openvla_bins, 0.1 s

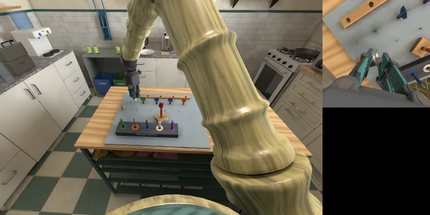R -172 -85 851, 0 75 66, 67 49 -55, 23. Base. Head -23 41. Camera 635, 0 -75 -66

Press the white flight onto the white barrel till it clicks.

142 135 112 128 128 128 1 128 128 128 128 128
